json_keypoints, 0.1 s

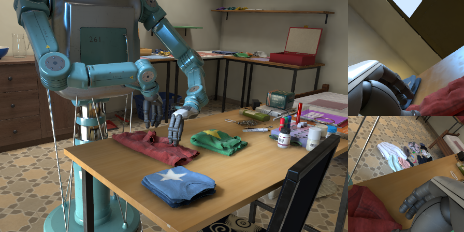R 340 70 65, 5 -13 -99, -38 92 -13, 30, tips 15 25 124, 21 69 125, 4 69 125. L 514 36 58, 24 -44 -87, -41 76 -50, 21, tips 15 -29 124, 21 -65 125, 4 -65 125. Base. Camera 1267 -648 440, -71 64 -28, 66 75 4
{"right": {"points": [334.2, 85.1, 184.3, 349.3, 47.3, 68.8, 330.7, 92.8, 62.1], "thumb": [14.8, 24.7, 124.4], "index": [21.2, 69.4, 125.4], "middle": [4.0, 69.3, 125.1]}, "left": {"points": [485.4, 88.6, 161.7, 505.6, 51.5, 47.5, 522.5, 19.9, 68.3], "thumb": [15.4, -28.6, 124.4], "index": [20.9, -64.7, 125.1], "middle": [4.2, -65.4, 124.9]}, "base": [0.0, 0.0, 0.000]}

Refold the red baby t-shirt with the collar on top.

{"right": {"points": [334.2, 85.1, 185.3, 349.4, 47.1, 69.7, 330.6, 92.9, 63.0], "thumb": [15.0, 24.5, 124.4], "index": [21.1, 69.3, 125.4], "middle": [4.0, 69.4, 125.1]}, "left": {"points": [485.5, 88.6, 163.1, 505.6, 51.6, 48.8, 522.6, 19.8, 69.8], "thumb": [15.5, -28.4, 124.4], "index": [20.6, -64.7, 125.2], "middle": [4.2, -65.5, 124.8]}, "base": [0.0, 0.2, 0.000]}
